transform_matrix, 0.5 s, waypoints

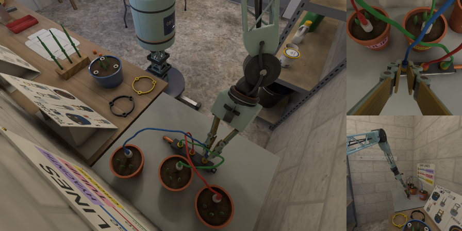R 781 -633 121, -1 -49 -87, -98 17 -9, 13. Camera 793 -880 734, -31 42 -86, 82 58 -1
matrix: -0.187 -0.982 -0.007 0.781 -0.853 0.166 -0.495 -0.633 0.487 -0.086 -0.869 0.121; gripper: 0.013

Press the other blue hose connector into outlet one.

matrix: -0.073 -0.996 -0.048 0.782 -0.809 0.087 -0.581 -0.631 0.583 -0.004 -0.813 0.109; gripper: 0.000
